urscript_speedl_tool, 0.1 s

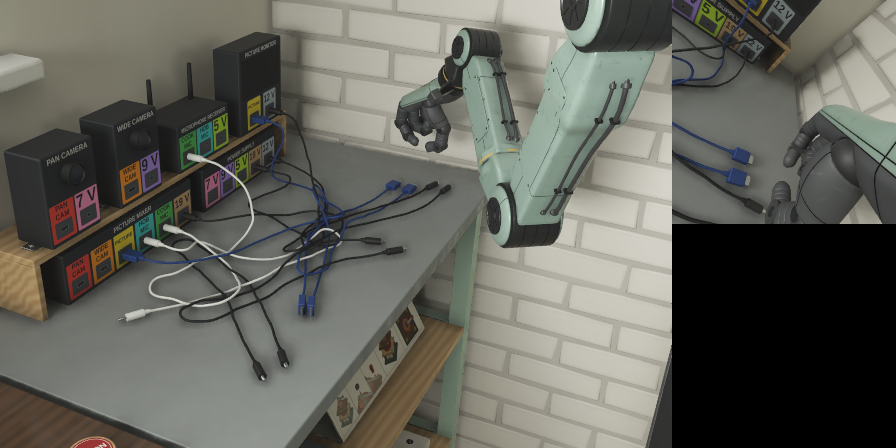R 189 618 1530, 12 99 10, -65 0 76, 10, tips 22 35 129, 24 77 130, 8 52 90, -13 48 80. Base. Camera 707, 1 46 89, 100 -2 0

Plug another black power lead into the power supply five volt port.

speedl(in_tool([-0.034, -0.040, 0.111, -0.06, -0.15, -0.28]), a=5)
rq_move(233)
set_thumb([0.000, 0.000, 0.000])
set_index([0.000, 0.000, 0.000])
set_middle([0.000, 0.000, 0.000])
set_ring([0.000, 0.000, 0.000])
set_base([0.000, 0.000, 0.00])
